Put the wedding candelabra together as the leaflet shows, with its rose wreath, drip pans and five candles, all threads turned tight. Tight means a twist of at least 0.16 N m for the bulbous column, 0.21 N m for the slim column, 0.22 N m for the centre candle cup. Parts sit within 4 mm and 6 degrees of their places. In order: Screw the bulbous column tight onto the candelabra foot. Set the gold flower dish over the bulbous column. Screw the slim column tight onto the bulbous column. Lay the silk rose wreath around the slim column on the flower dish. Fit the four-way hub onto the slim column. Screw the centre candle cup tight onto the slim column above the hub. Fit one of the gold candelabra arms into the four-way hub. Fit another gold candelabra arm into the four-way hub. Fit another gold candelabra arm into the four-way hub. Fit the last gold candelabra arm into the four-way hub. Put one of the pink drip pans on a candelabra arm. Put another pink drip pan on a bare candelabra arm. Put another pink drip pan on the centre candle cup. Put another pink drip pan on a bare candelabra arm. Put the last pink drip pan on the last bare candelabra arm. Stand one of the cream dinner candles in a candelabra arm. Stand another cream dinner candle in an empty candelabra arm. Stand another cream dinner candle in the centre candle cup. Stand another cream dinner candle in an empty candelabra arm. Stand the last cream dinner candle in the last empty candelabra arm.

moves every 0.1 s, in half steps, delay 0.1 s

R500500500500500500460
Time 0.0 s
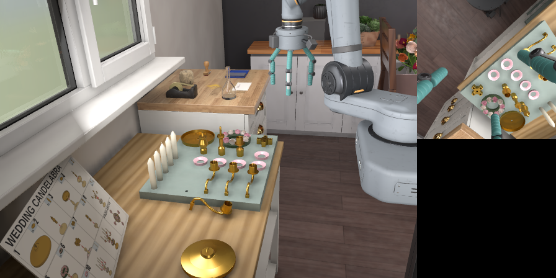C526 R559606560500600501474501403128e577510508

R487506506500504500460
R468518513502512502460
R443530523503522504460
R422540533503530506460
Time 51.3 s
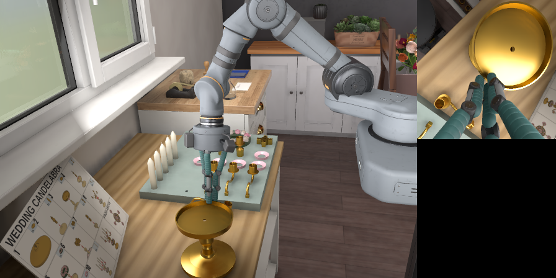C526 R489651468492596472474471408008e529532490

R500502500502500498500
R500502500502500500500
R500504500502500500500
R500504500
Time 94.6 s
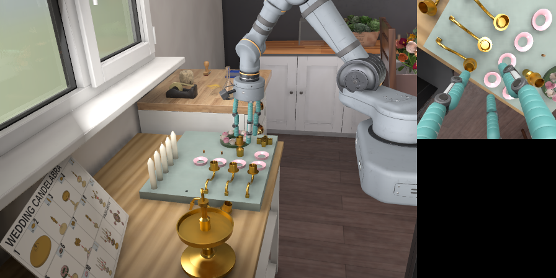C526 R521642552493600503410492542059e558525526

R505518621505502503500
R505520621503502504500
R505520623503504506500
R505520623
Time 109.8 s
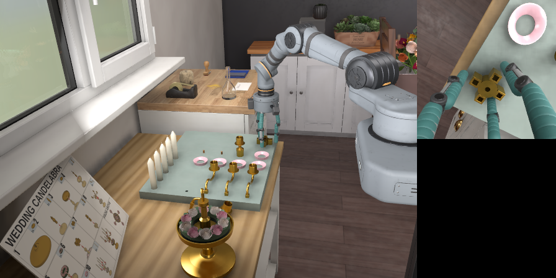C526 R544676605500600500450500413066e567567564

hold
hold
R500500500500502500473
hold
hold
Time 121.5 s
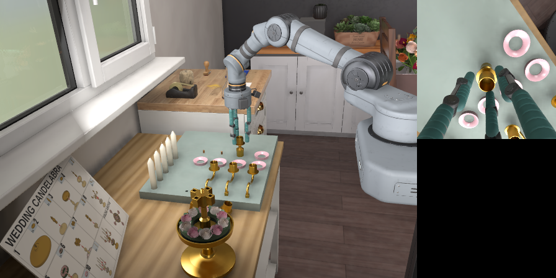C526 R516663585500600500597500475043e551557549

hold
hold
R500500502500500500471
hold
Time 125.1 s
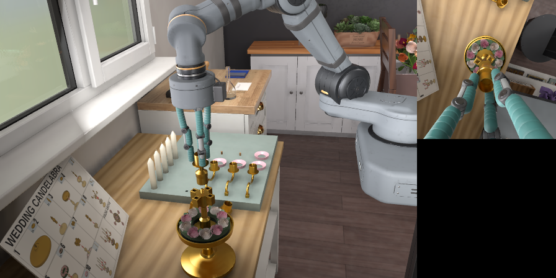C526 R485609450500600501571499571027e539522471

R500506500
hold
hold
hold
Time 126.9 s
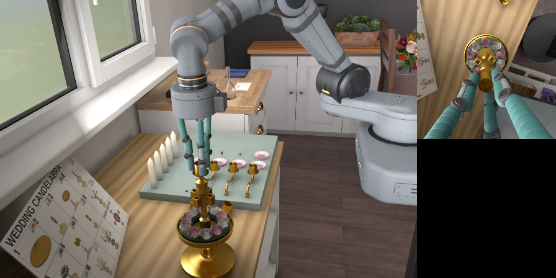C526 R485614449499600500570501571027e538524471

R500502500500558500500
R500502500500592498500
R500502500500606498500
R500502500500610498500e496506503
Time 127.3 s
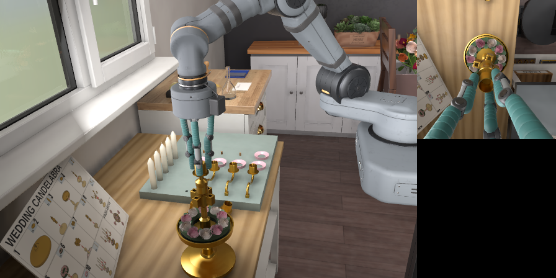C526 R485614449499600499593501537027e538524471

R500502500500610498500
R500502502500610498500
R500502500500610498500
R500502500500610498500
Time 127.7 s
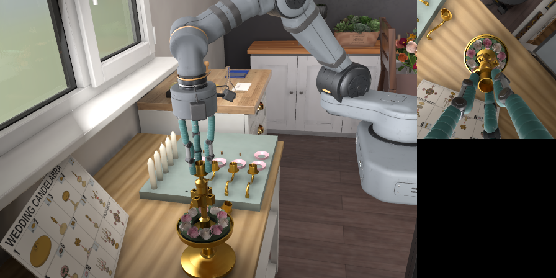C526 R485614449499600499590500456027e538524471

R500502500500610500500
R500502500500612500500
R500502500500610498500
R500502500500610498500e498506502
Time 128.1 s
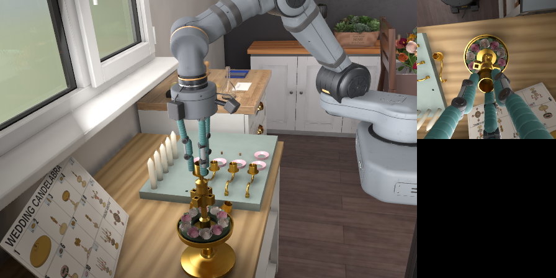C526 R485614449499600499527500404027e538523471

R500502500500610498500
R500502502500610498500
R500502500500610498500
R500502500500610500500
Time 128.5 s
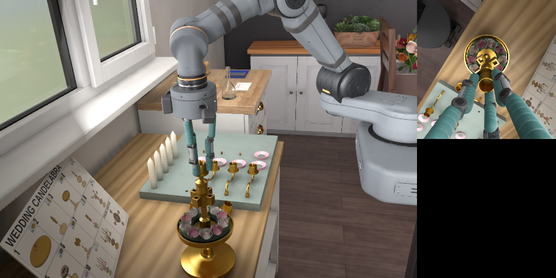C526 R485614449499600499447499415027e538524471

R500502500500610500500
R500502500500610498500
R500502500500610498500e498506502
R500502500500610498500
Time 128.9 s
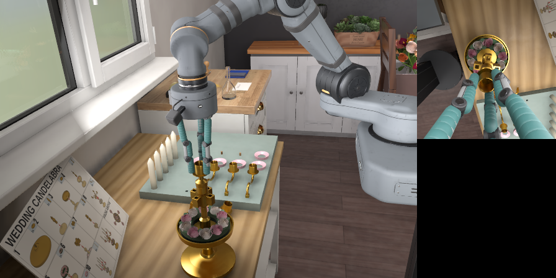C526 R485614449499600499402499483027e538523471

R500502502500610500500
R500502500500610500500
R500502500502610498500
R500502500500604498500
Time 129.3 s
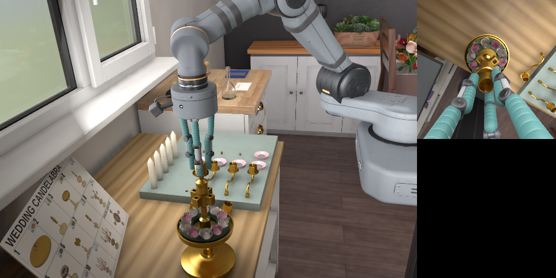C526 R485614449499600499421500561027e538524471

R500502500500564500500
R500502500500522500500
hold
hold
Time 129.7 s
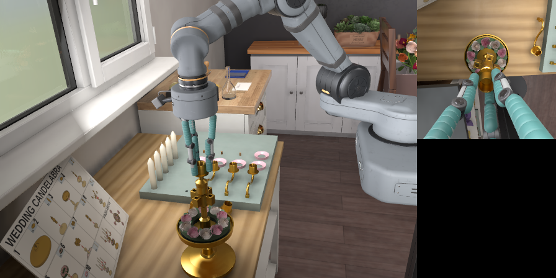C526 R485614449499600499460500592027e538524471

R500500500500500500500
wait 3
R500502500500492500510
R500502500500476500506
R500502500500438500500
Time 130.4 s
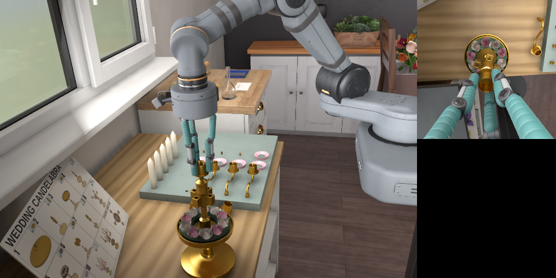C526 R485614449499600499459500591028e538524471

R500502500500402500500
R500500500500386500500
R500500500500380500500
R500500500500380502500
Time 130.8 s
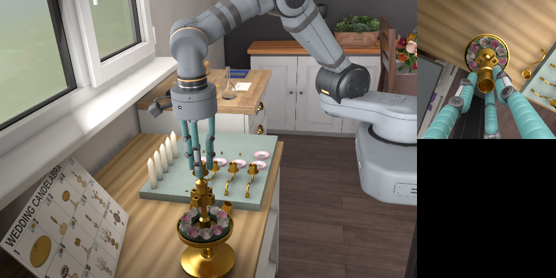C526 R485615449500600499412500548033e538524471

R500500500498382502500
R500498500498382500500
R498500502500382500500
R498500500500382500500
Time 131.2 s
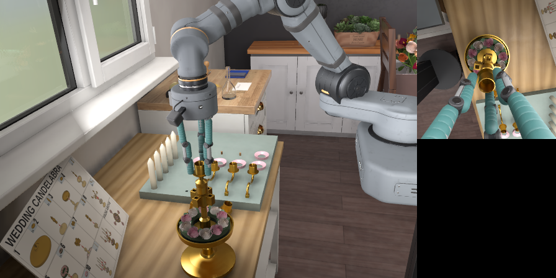C526 R485615449499600499408499461033e538523471

R500500500500382500500
R502500500500382502500
R500500500500382502500
R500500500500382500500e499510504
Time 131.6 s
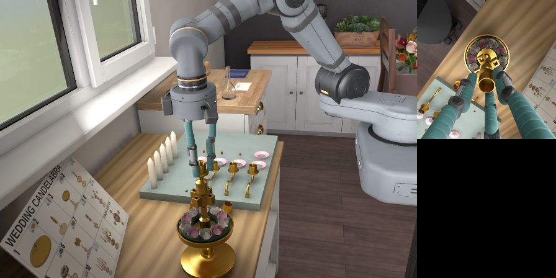C526 R485615449499600500473499404033e538523471

R500500500500382500500
R500500502500382500500
R500500498500382500500
R500502498500382500500
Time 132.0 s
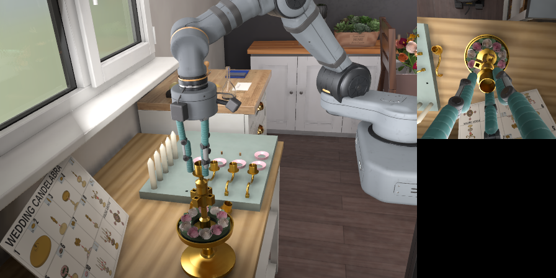C526 R485615450499600500559500419033e538524471

R500502500500382500500
R500500502500382500500
R500500500500380500500
R500500500500382500500
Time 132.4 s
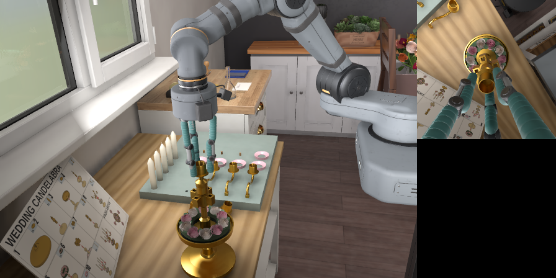C526 R485615449499600499600501496033e538524471

R500500500500382500500
R500500500500382500500
R500500500500390502500
R500500500500432502500
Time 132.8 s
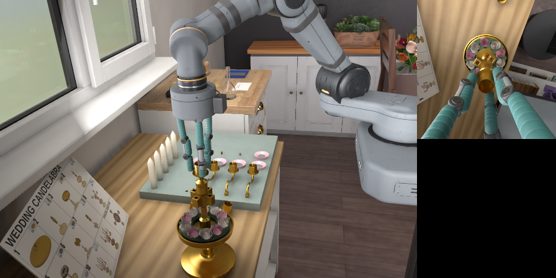C526 R485615449500600499565501576033e538524471

R500500500500476500500
R500500500
hold
R500500500500502500489
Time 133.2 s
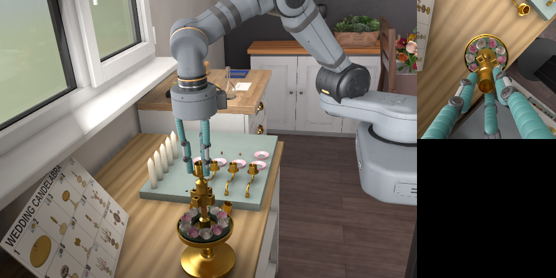C526 R485615449499600499539501592033e538524471

R500500500500508500500
R500500500500522500500
R500500500500560500500
R500500500500598500500e500506502
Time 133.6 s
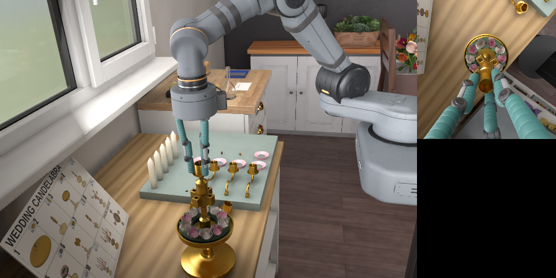C526 R485615449499600499547501588027e538524471

R500500500500614498500
R500500500500618498500
R500500500500620498500
R500500500500620500500
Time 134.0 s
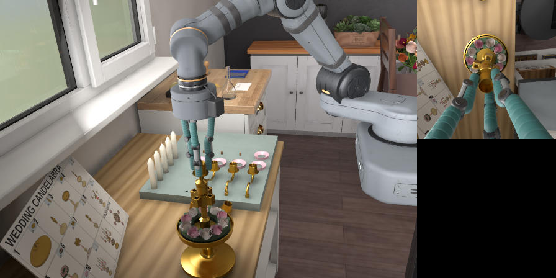C526 R485615449499600499596501528027e538524471

R500500500500618500500
R500500500500618498500
R500500500500618498500
R500500500500618498500e501504504
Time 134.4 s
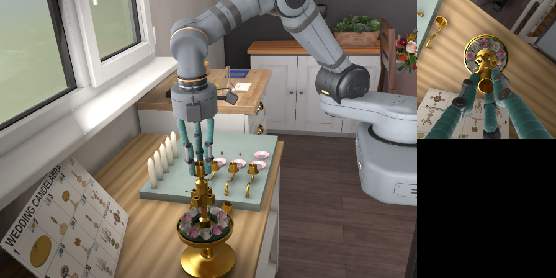C526 R485615449499600499581500442027e538524471

R500500500500618500500
R500500502500618500500
R500500500500620498500
R500500500500620498500
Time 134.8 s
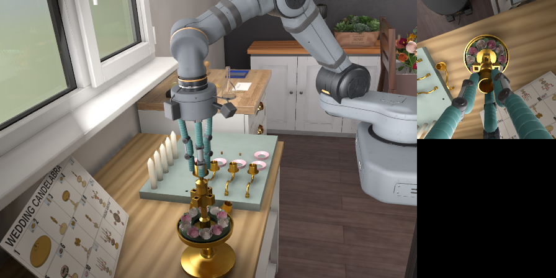C526 R485615449499600499506499400027e538524471

R500500500500618500500
R500500500500618500500
R500500500500618498500
R500500500500618498500e498504502
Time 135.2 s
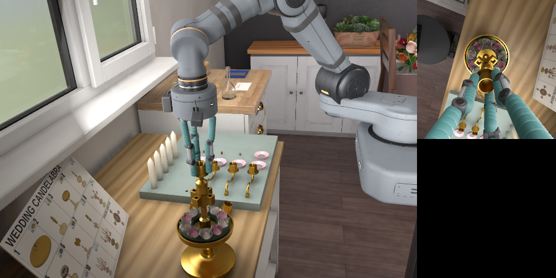C526 R485615449499600499425499434027e538523471

R500500500502618498500
R500500502500618500500
R500500500500620500500
R500500500500620498500
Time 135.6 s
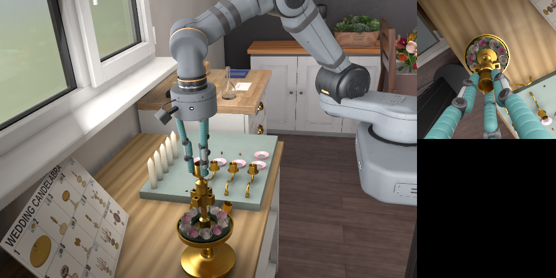C526 R485615449499600499401499517027e538524471

R500500500500618498500
R500500500502610498500e500506502
R500500500502568500500
R500500502500524500500
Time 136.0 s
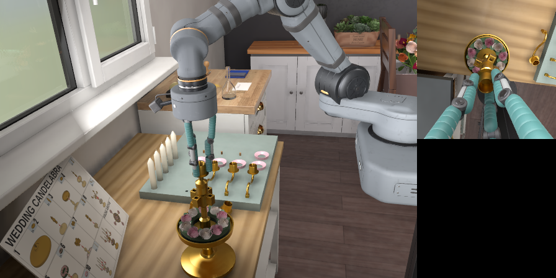C526 R485615449499600499450500587027e538524471

hold
R500500500
R500500500500498500510
R500500500500492500506
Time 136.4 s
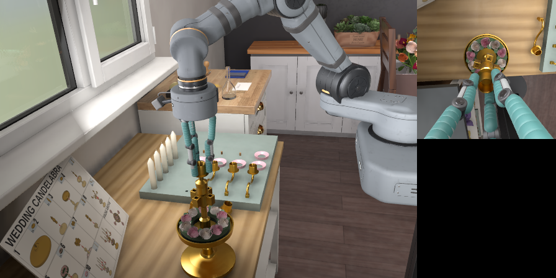C526 R485615449499600499460500592027e538524471

R500500500500478500500
R500500500500440500500
R500500500500402500500
R500500500500386500500
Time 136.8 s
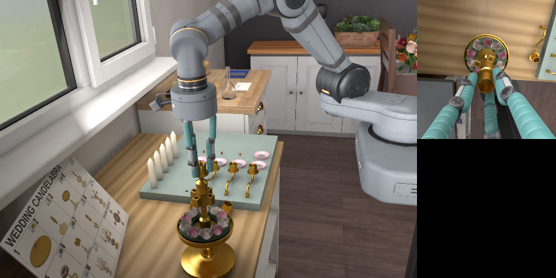C526 R485615449499600500440500580033e538524471

R500500500500382500500
R500500500498380500500
R500500500498382500500
R500500500500382502500
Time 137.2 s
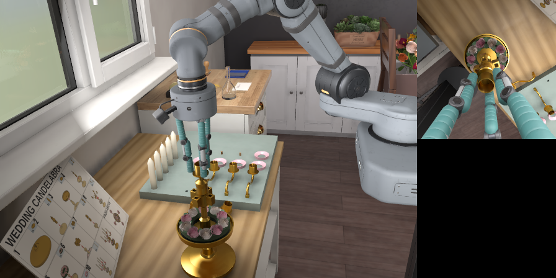C526 R485615449500600499400500504033e537524471

R500500500500382502500
R500500500500382500500
R500500500500382500500
R500500500498382500500
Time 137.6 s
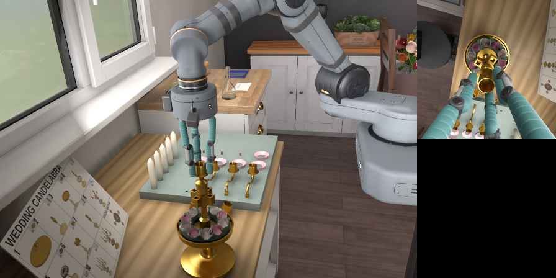C526 R485615449499600500434499425033e538524470

R500500500498382500500
R500500500500382500500
R500500500500382500500e500506502
R500500500500382500500
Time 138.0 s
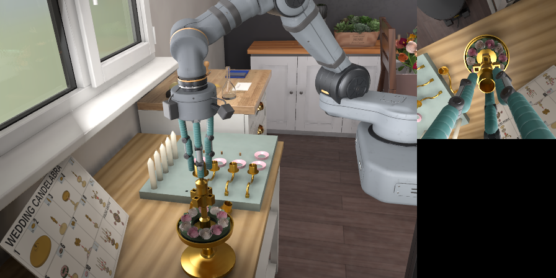C526 R485615449500600499518499402033e538523471

R500500502500382500500
R500500500500382500500
R500500498500382500500
R500500500500382500500
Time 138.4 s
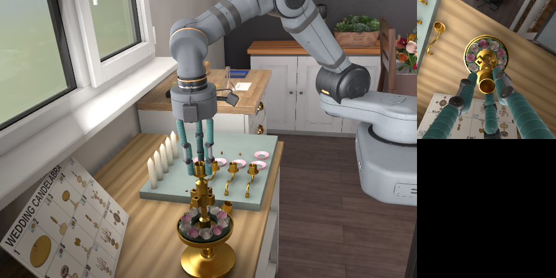C526 R485615450500600500588500453033e538524471

R500500500500382502500
R500500500498382502500
R500500500500382500500
R500500500500382500500
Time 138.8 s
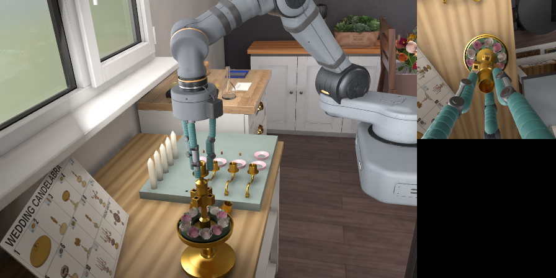C526 R485615449499600499592501539033e538524471

R500500500500390500500
R500500500500430500500
hold
hold
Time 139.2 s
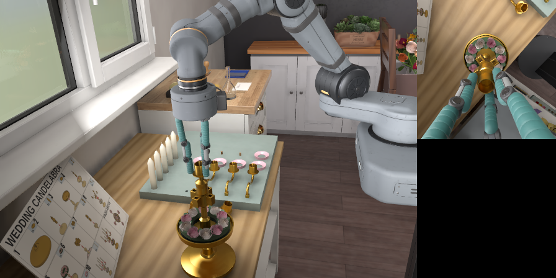C526 R485615449500600499541501591033e538524471

hold
R500500500500508500489
R500500500500522500500
R500500500500560500500e501504504
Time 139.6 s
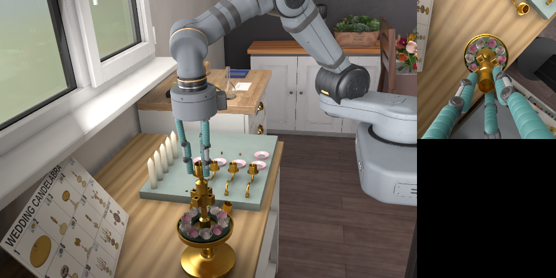C526 R485615449500600499542501591033e538524470

R500500500500598500500
R500500502500616500500
R500500500500620500500
R500500500500618498500
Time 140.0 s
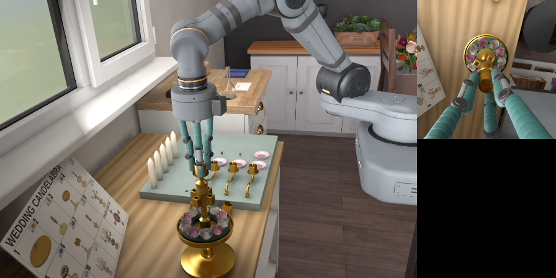C526 R485615449499600499588501548027e538524471

R500500500500618498500
R500500500500618498500
R500500500500618498500e501506504
R500500500500618498500
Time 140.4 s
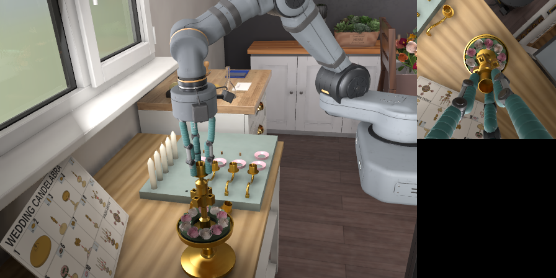C526 R485615449499600499592500462027e538524471

R500500502500618500500
R500500500500620500500
R500500500500620498500
R500500500500618498500
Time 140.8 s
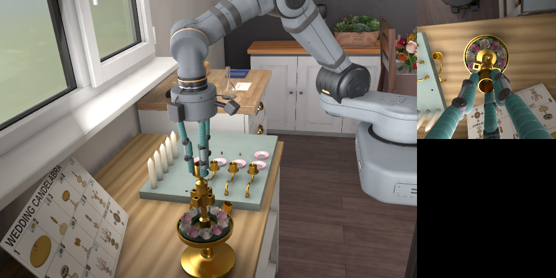C526 R485615449499600499527500404027e538524471

R500500500500618500500
R500500500500618500500
R500500500500618498500
R500500500500618498500e498504502
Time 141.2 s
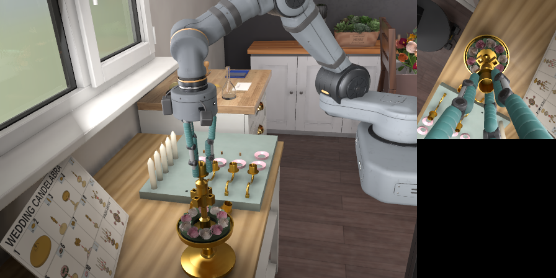C526 R485615449499600499442499419027e538524471

R500500500502618500500
R500500502500618500500
R500500500500618498500
R500500500500618498500
